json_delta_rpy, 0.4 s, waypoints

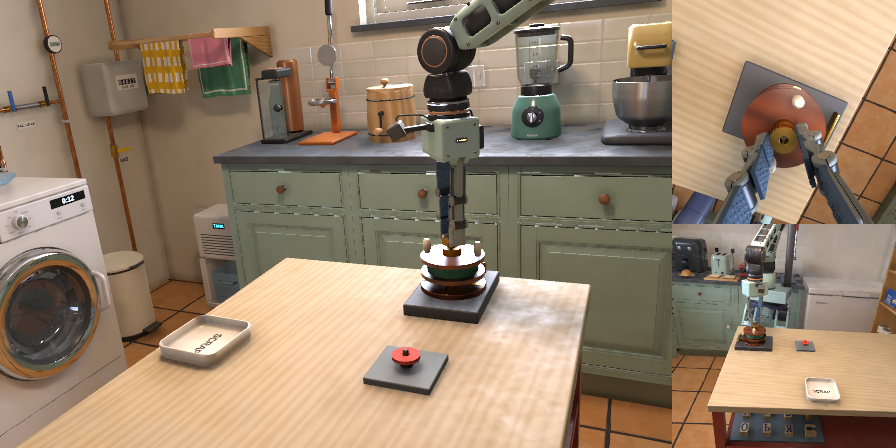R 576 115 122, 0 0 -100, 78 -63 0, 29. Base. Camera 119 920 431, 63 -72 -30, -77 -63 -9

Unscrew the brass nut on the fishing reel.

{"arm": {"position": {"x": 0.5, "y": 1.7, "z": 0.1}, "rotation": {"roll": -0.3, "pitch": -0.1, "yaw": 51.8}, "grip": 0.17}, "base": {"forward": 0.0, "left": -0.2, "turn_left": 0.0}}
